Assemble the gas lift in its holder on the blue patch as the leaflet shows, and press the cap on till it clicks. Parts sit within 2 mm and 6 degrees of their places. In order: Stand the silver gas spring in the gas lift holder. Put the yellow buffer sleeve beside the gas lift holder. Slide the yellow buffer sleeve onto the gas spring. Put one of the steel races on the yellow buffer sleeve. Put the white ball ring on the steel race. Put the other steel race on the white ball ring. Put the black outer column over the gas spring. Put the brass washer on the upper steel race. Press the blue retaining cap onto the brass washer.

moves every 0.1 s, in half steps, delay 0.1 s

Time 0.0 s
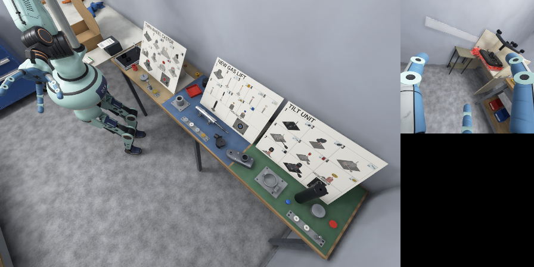C560 R354616354517525405402501483142t500418647i571541647m429541647e315548478

hold
B500499502
B501495508
B501491516
B502486524
B503482532
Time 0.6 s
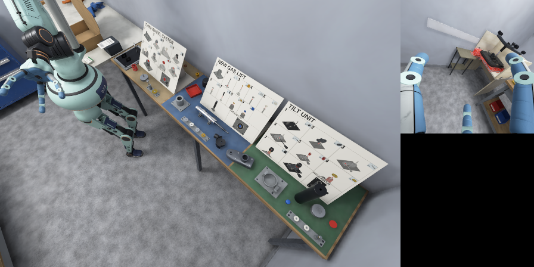C560 R357616353519525405402501480142t500418647i571541647m429541647e315548476

B504478539
B505474545
B505471550
B505469555
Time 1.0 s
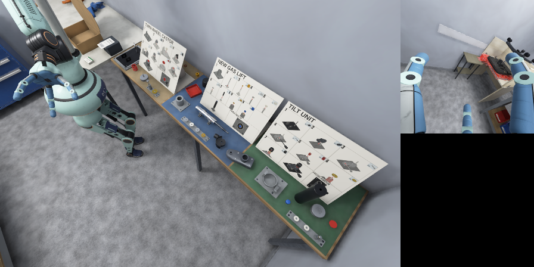C560 R371616349530525408405501469142t500418647i571541647m429541647e316548466

B506467559
B507465563
B507464563
B507463564
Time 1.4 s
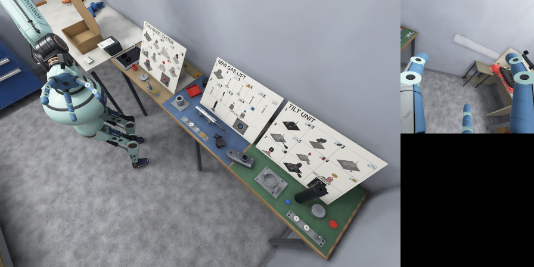C560 R393616346546525415412501453142t500418647i571541647m429541647e318548451

B507464564
B507464564
B507466561
B506467558
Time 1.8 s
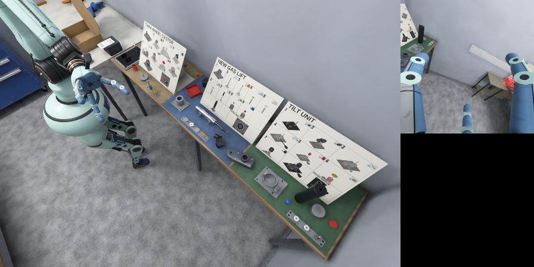C560 R419616347562525425423501436142t500418647i571541647m429541647e324548436

B506469554
B505472549
B504476543
B503479538
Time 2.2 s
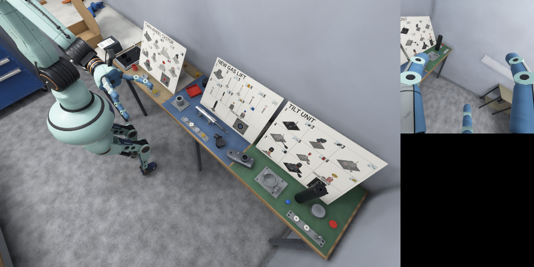C560 R437616351572525435433501426142t500418647i571541647m429541647e332548424

B503483530
B502487522
B501492514
B500497506
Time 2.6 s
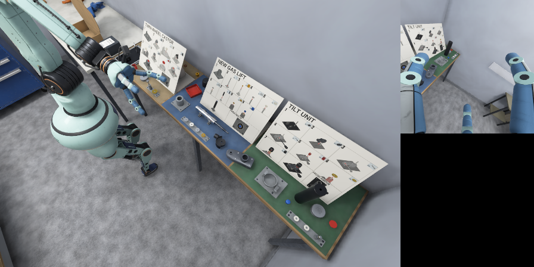C560 R451616357579525444442501418142t500418647i571541647m429541647e337548418

hold
hold
hold
hold
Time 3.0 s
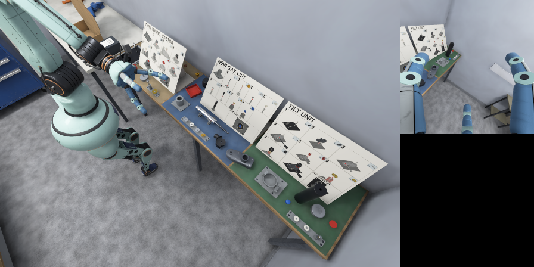C560 R452616358580525445443501418142t500418647i571541647m429541647e337548417

R517518517509496504500t500509500i492495500m508495500
R535538534520490509500t500512500i490494500m510494500
R550552547527488514500t500511500i491495500m509495500
R557560555530488516500t500508499i491495499m509495499
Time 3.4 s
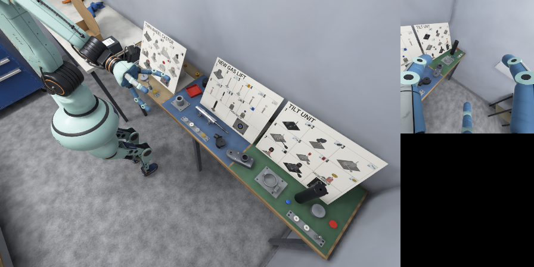C560 R456620361581531450446505416131t500426647i563536647m437536647e340548416

R559564559530488516500t500506500i491495500m509495500
R559564559531488519500t500505500i491495500m509495500
R559566559532490520500t500506500i490494500m510494500
R557568558531492522500t500507500i490494500m510494500
